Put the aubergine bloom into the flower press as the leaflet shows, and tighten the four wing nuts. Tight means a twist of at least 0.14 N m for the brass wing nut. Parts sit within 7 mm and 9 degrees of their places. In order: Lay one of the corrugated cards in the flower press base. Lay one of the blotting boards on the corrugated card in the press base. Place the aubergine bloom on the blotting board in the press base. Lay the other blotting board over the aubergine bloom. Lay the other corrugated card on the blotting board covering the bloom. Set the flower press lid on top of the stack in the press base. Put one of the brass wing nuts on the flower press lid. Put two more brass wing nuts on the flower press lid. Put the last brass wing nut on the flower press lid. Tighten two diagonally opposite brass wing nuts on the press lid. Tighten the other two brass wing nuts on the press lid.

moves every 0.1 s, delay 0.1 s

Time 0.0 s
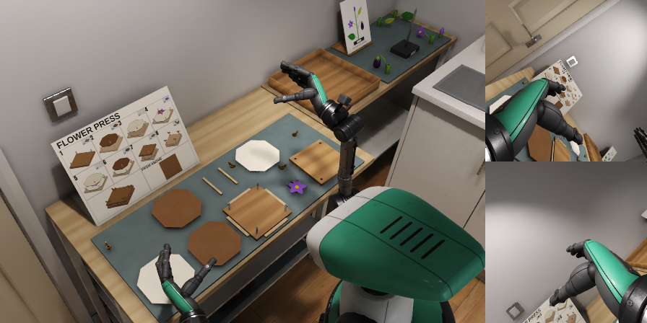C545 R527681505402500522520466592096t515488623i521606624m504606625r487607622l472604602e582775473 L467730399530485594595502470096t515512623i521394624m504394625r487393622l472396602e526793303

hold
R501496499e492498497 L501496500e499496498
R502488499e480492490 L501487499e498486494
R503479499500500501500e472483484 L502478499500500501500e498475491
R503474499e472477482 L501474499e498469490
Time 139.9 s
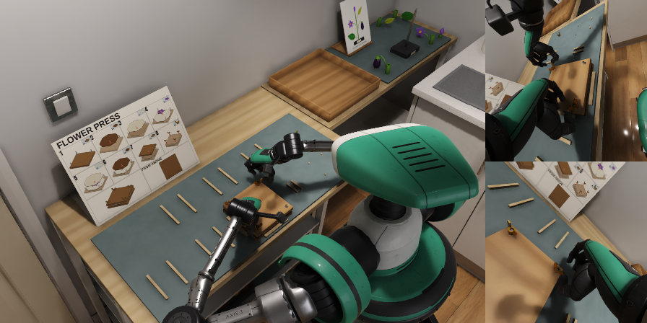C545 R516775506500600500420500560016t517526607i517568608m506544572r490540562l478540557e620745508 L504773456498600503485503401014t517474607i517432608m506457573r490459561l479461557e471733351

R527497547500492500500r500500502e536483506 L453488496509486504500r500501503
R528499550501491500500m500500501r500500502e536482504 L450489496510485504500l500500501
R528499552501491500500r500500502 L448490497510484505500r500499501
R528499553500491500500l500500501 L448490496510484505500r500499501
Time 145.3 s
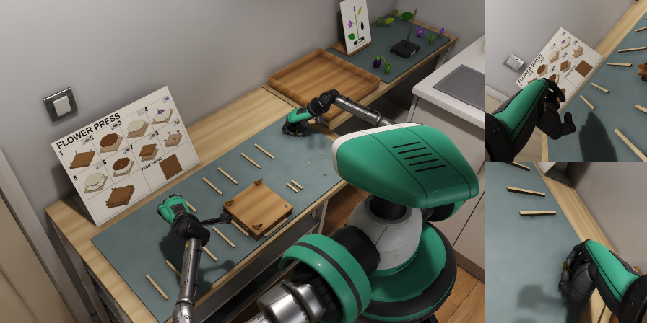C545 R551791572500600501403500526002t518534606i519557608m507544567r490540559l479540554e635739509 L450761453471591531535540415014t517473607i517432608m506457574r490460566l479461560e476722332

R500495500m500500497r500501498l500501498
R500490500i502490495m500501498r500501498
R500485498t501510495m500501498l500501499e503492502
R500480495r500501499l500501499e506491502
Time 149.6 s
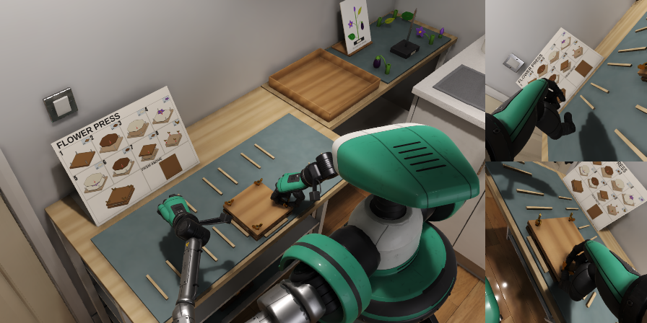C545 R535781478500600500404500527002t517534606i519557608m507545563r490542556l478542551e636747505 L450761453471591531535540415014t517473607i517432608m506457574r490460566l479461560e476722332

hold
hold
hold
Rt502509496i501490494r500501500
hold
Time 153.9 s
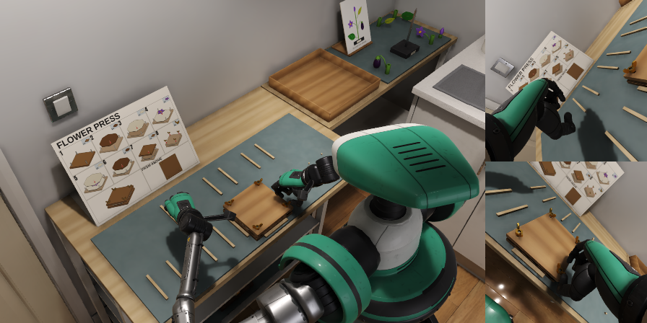C545 R536774478500600501417500556014t517526607i517568608m507543573r490539564l479539559e628751504 L457764458478594527527532409014t517473607i517432608m506457574r490460566l479461560e473726340

R503499499500489500500 L536510525489515494500
R503500499500489500500 L536510525489515494500
R502500499500489500500 L536510525489515494500
R502500499500489500500 L535510525489515495500
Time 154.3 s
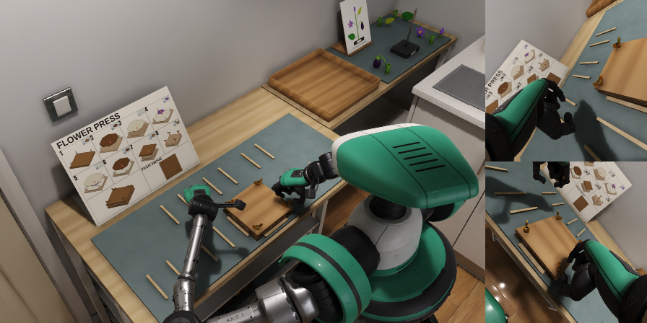C545 R537774477500600501410500543014t517526607i517568608m507543574r490540566l479539559e633749505 L472768468490598515509515402014t517473607i517432608m506457574r490460566l479461560e470733355

R502500499499490500500 L532509523490514495500
R502500499499491500500 L527508520492512496500
R502499499500493500500 L520506514494508497500
R501499499500496500500 L513504508496505498500
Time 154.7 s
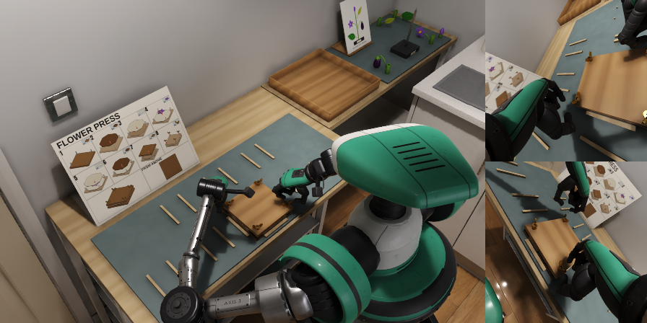C545 R538774477500600500405500530014t517526607i517568608m507543574r490540566l479539559e636746505 L485772476498600502491502400014t517473607i517432608m506457574r490460566l479461560e470736370

L506501503
hold
hold
L500500500
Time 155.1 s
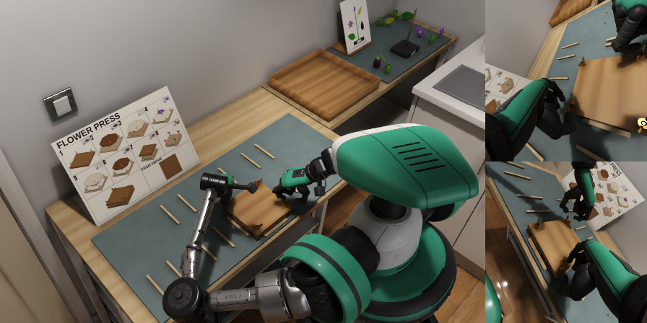C545 R538774477500600500404500528014t517526607i517568608m507543574r490540566l479539559e637746505 L487773478500600500488500401014t517473607i517432608m506457574r490460566l479461560e470736372

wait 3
Rt500505500i501495500 L501500504t501495500i501505500
L501501506500501499500
Rt500502499i500499499 L501503506t500499500i500501500
Rt501506497i501495497m500500498r500500498l500500499 L500505502500501500500t500497498i500503498m500500499r500500499l500500499
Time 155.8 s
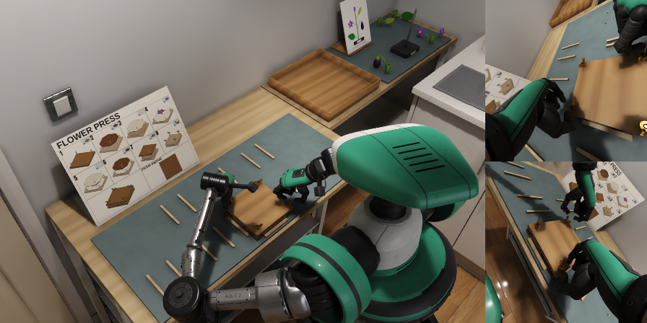C545 R538774477500600500404500528008t518530607i518564608m507543574r490540566l479539559e637746506 L487773479500600500488500401008t518469607i518436608m506457574r490460566l479461560e470737373

Rt500501500i500499500m500501500r500500501l500500501 L501508500t500501500i500501500m500500501r500500501l501500500
R499500500500498500500t500502499i501495499m500500499r500500499l500500499 L500510499500503500500t500500499i500503499m500500501r500500501
R495501502500490500500t499498501i499501501m500500501r500500501l500500501 L500510500500514500500t500494497i501508497m500500498r500500498l500500498
R492502504500480500500 L500507500500528500500t500498500i500502500m500499500r499500500l499500500
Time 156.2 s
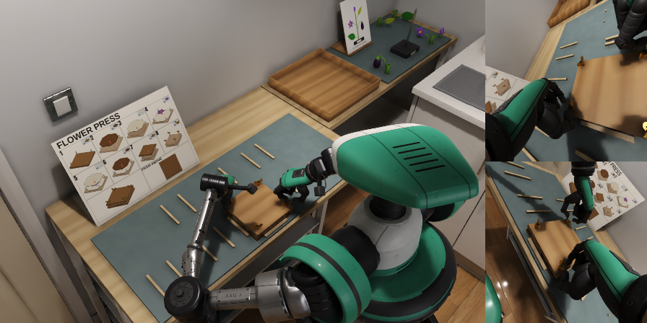C545 R538774477500600500403500526004t518533605i518560606m507543573r490540565l479539559e637746506 L487777480500600500484500401006t518469606i518438607m507457574r490460566l479461559e471738374

R493502504500470500500i499502501 L500504501500542500500t500501502i500498502m500500501r500500501l500500501
R496501502500462500500i500501501 L499501501500552500500i499495502
R498499501500458501500 L500500502500559499500t499502501
R499499500500456501500 L500500502500562499500
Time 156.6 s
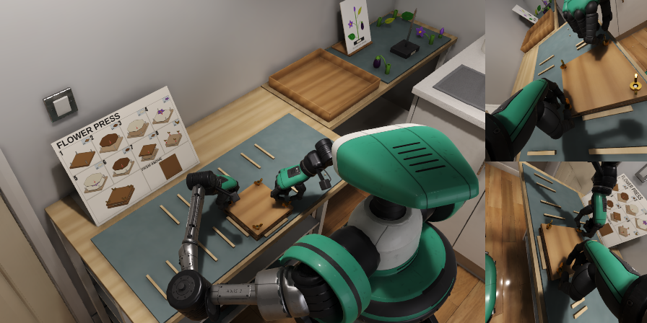C545 R535775478501600501402501482007t517531606i518563608m507543574r490540566l479539560e638742507 L487778480500600500431500428006t518468607i518437608m507457574r490460566l479461560e472738385

R499500500500454500500 L501499501500564499500t499501500e517486560
R500501500500454500500 L501499501500564500500
R500501499500454500500 L501499500499564500500t499501500i500501500
R500503498500454500500 L501500499499564500500e530471556
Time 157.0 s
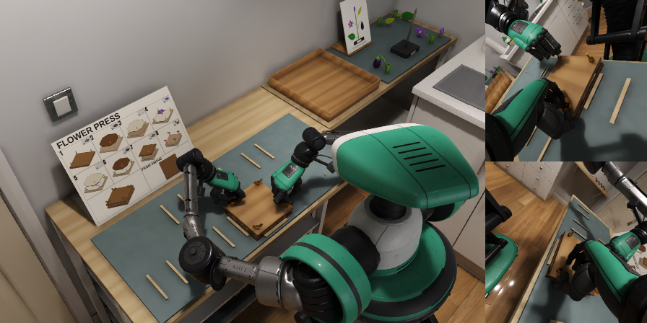C545 R535775478500600500431500428007t517531606i518563608m507543574r490540566l479539560e629743509 L488778481501600501400501507008t518469607i518436608m507457574r490460566l479461560e481732408

R499507498500460500500 L500499498499556500500t499500500e526467544
R499510499500469500500 L498498498499542501500t499502500i500499500e520473529
R500509499500489500500 L499497498499515501500t500502500i500498500
R500507500500510500500 L499496499500487501500i500499499
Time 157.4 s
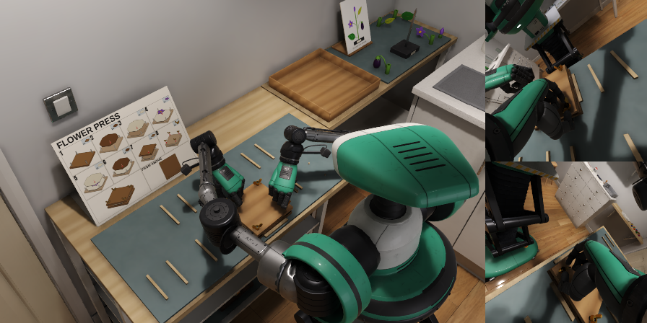C545 R535778478500600500475500403007t517531606i518563608m507543574r490540566l479539560e619744508 L488778480500600500428500569010t517471607i517435608m507457574r490460566l479461560e489722421

R500504500500529500500 L499495499500461500500i500499499
R500502500500540500500 L499492500500446500500e467505458
R501500500500545500500 L499492500500438500500e463505446
R502499500500546500500 L500493499501436500500e465505439
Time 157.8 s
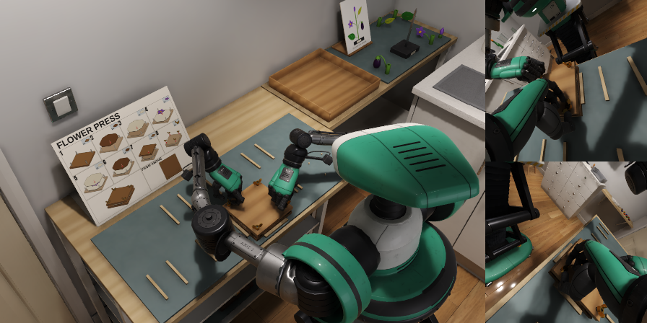C545 R535780478500600500438500422007t517531606i518563608m507543574r490540566l479539560e631744508 L488776480500600500402500521011t517472607i517434607m507457574r490460566l479461560e477724406

R501499500500546500500t501500501 L501496499501436500500i500501500
R501499500500545501500 L500497499501437500500t500498500
R501499500500543501500 L500499499501440500500
R501499501500540501500t502500500 L500499499502445500500t501493498i501506498m500500498r500500498l500500498e489491457
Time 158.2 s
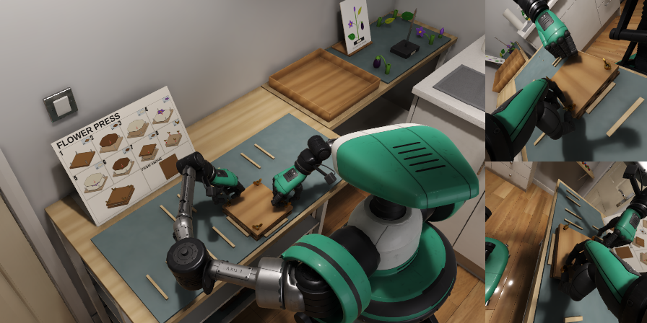C545 R535779478500600500404500473008t517531607i518563608m507543574r490540566l479539560e639743506 L487775480499600499421499438010t517471607i517435607m507457574r490460566l479461560e468725383

R501500501499537500500i500499499 L501499499502448500500t500498500i500503500m499500500r499500500l500500499
R501500501499536500500t501501499 L501499499501451500500t501496498i501505498m500500499r500500499l500500499
R501499501500535500500i499498499 L502499500501453500500t500503501i500499501m500500501r500500501l500500501
R501499500500535500500e479517494 L502499500501452500500t500501500i500502500
